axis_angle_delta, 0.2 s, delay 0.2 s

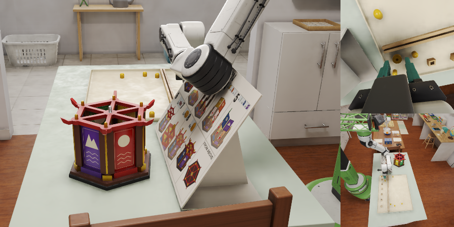R 501 -168 51, 1 0 -100, -12 -99 0, 43. Base. Camera 767 1096 557, -15 -91 -39, -99 15 2

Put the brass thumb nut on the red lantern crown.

position: -0.1 0.0 -0.3; rotation: 0.60 0.50 0.63 0.5
base: 0.0 0.0 0.0
